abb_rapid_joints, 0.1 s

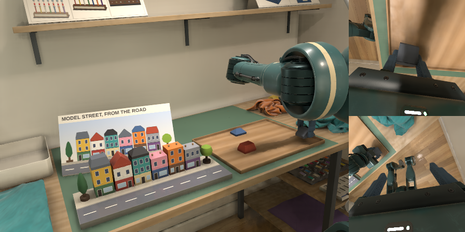R joints 136 66 -107 118 122 -98 60, 347 -262 1098, 1 12 -99, -12 -99 -12, 110. L joints 88 9 -104 93 87 -76 6, 402 -30 826, 0 1 -100, 98 18 0, 43. Torso joints 350. Base. Camera -556 619 1290, 94 -13 -32, -16 -98 -7
T_ROB_R: MoveAbsJ [135.8,66.0,-107.1,117.6,121.9,-98.0,59.8], vmax, fine, tool0;
T_ROB_R: g_MoveTo 110.0;
T_ROB_L: MoveAbsJ [87.7,8.7,-103.8,93.4,86.8,-76.5,5.7], vmax, fine, tool0;
T_ROB_L: g_MoveTo 43.3;
Set_torso [349.7];
Set_base [0.0,0.0,0.0];

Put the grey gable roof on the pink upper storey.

T_ROB_R: MoveAbsJ [136.0,65.9,-107.0,117.4,122.1,-98.2,59.8], vmax, fine, tool0;
T_ROB_L: MoveAbsJ [91.3,16.5,-102.7,102.1,88.8,-78.1,6.4], vmax, fine, tool0;
T_ROB_L: g_MoveTo 33.4;
Set_torso [348.5];
